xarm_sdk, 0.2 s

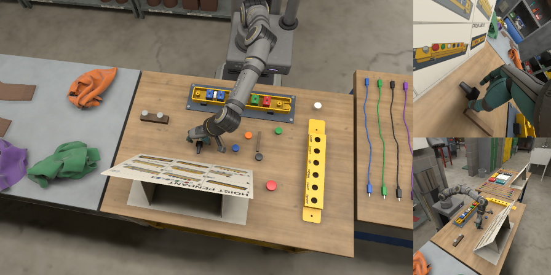R 611 -138 33, 0 0 -100, 1 -100 0, 28, tips 13 11 105, 13 67 105, 5 36 62. Base. Camera 988 22 1035, -37 -12 -92, -16 98 -7
arm.set_servo_cartesian([611.4, -138.5, 33.2, 180.0, 0.0, 0.4])
arm.set_gripper_position(291)
arm.move_thumb(13.0, 11.3, 104.6)
arm.move_index(12.9, 66.7, 105.2)
arm.move_middle(5.0, 36.4, 62.5)
base.move(0.0, 0.0, 0.0)

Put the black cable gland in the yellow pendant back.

arm.set_servo_cartesian([610.8, -136.9, 26.8, 180.0, 0.0, 0.4])
arm.set_gripper_position(214)
arm.move_thumb(13.0, 16.3, 104.6)
arm.move_index(12.9, 61.7, 105.2)
arm.move_middle(5.8, 36.5, 62.7)
